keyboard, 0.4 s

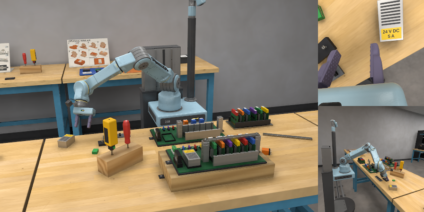R -417 599 1436, -11 81 -57, -98 0 19, 56. Base. Camera 686, -1 33 94, 100 2 0

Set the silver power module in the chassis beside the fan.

> a55 f13 w2 i1 e4
